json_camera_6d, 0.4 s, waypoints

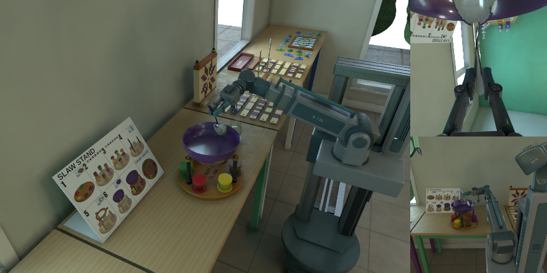R 36 -98 1254, -61 64 -47, 78 36 -51, 12. Base. Camera 971, 0 -82 -58
{"arm": {"position": [0.036, -0.098, 1.254], "rotation": [0.157, 0.679, 0.717, 0.776, 0.364, -0.515], "gripper": 0.012}, "base": [0.000, 0.000, 0.000]}

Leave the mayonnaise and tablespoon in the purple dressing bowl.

{"arm": {"position": [0.017, -0.061, 1.247], "rotation": [0.418, 0.463, 0.782, 0.661, 0.435, -0.611], "gripper": 0.000}, "base": [0.000, 0.000, 0.000]}
